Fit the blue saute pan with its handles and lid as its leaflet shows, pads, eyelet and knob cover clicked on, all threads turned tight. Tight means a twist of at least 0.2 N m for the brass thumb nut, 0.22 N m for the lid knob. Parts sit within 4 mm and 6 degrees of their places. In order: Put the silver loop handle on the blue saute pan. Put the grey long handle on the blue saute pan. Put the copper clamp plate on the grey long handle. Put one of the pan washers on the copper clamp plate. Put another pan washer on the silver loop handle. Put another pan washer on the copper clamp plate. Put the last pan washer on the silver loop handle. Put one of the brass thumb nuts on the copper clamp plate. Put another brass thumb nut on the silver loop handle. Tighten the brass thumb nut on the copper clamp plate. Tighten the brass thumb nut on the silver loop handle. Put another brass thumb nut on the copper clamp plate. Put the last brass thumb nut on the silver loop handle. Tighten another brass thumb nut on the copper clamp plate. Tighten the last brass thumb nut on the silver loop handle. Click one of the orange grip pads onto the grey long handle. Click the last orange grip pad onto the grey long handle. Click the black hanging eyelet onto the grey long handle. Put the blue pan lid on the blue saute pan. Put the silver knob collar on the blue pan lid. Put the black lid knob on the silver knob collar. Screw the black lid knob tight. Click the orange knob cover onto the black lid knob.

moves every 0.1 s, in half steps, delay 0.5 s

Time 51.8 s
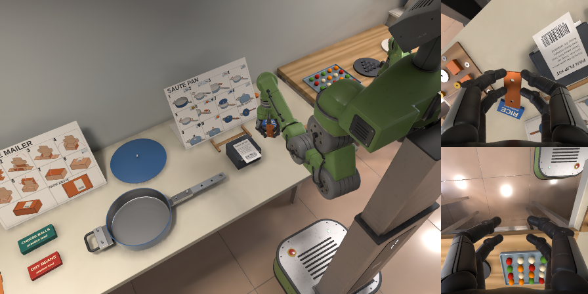C550 R678771559500600500412500452043t518470646i518530647m482530647r482470647e663731487 L538773497510599487401511510023t518517645i518479647m482479646r482518645e563724436

L398498418500528496500e462494492
Re499502502 L400500415500528496500e458492490
L401500411502528496500
L404498410502528496500
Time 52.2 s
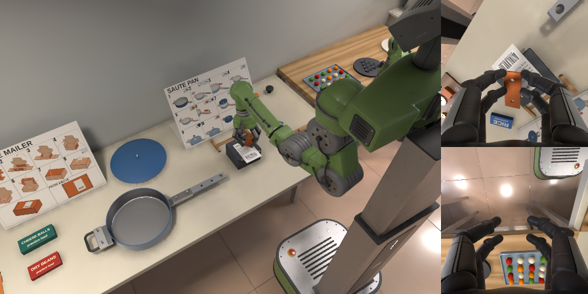C550 R678771559500600500412500452043t518470646i518530647m482530647r482470647e663730487 L514773484511598486406515529023t518517646i518479647m482479646r482518645e556723434

L405498408502528496500
L405498408502528496500
L404498410502528496500
L406502411502528496500
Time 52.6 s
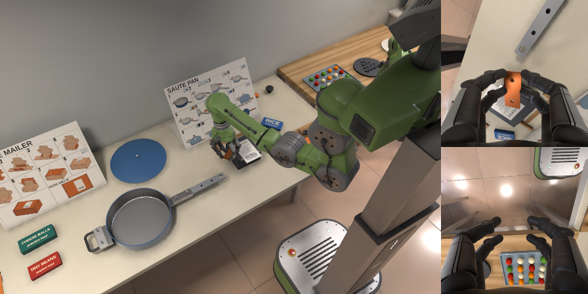C550 R678771559500600500412500452043t518470646i518530647m482530647r482470647e663730486 L493773467512598484414518548023t518517646i518479647m482479646r482518645e548722432

L406506411502528496500
L411516413502530496500
L419528421502532496500e433500479
L443540445502526496500
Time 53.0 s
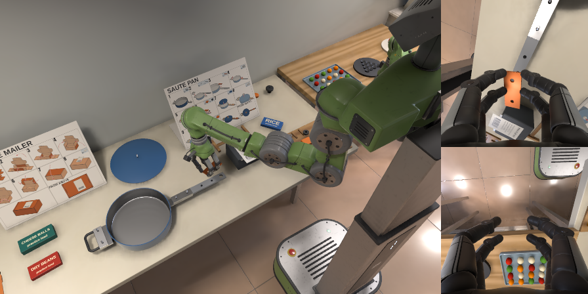C550 R678771559500600500412500452043t518470646i518530647m482530647r482470647e663731487 L473773449513598483426521564023t518517646i518479647m482479646r482518645e537718429

L470542469503518499500
L490528487502510501500
L500512496
L503500499
